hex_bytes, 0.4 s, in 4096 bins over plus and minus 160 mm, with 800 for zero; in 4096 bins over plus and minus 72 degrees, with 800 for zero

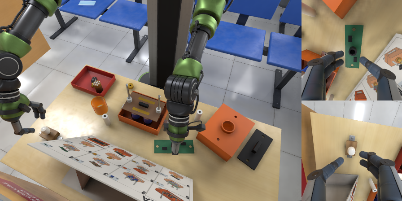R -420 575 308, 0 100 6, 18 -6 98, 38, tips 0 -28 145, 12 26 147, -12 27 147. L 72 630 260, 0 100 7, -7 7 -100, 37, tips 0 28 146, 12 -27 146, -12 -27 146. Base. Camera 693, -1 82 57, 100 2 0

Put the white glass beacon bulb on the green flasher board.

7FD8007FE800800800B468008008008008008008008008008058018098038097F5B44800800800800800800800800800800800800
